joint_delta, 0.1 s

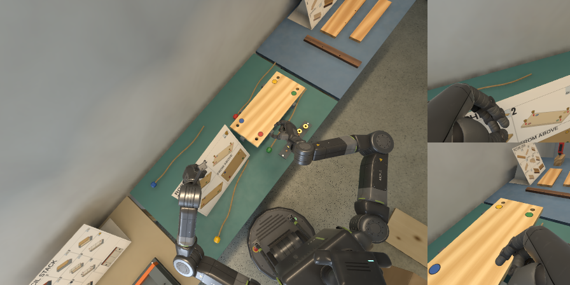R joints 89 53 -76 121 42 -94 135, 533 -228 1130, 58 33 -74, 50 -87 0, 23, tips 15 21 125, 15 73 125, 6 44 75, -10 41 66, -21 39 60. L joints 86 33 -43 89 68 -103 74, 541 150 1218, -7 -50 -87, -92 -30 24, 0, tips 15 -47 123, 24 -61 125, 6 -61 125, -10 -40 65, -21 -39 58. Torso joints 326. Base. Camera 294 121 2162, 33 -8 -94, -56 -82 -13

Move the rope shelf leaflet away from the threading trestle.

R501500501500500499500501t500499500i500500500m500500500r500500501l500500500 L499498502498498499498501t499504501i500504500m500504500r500500501l500500501 B500500500
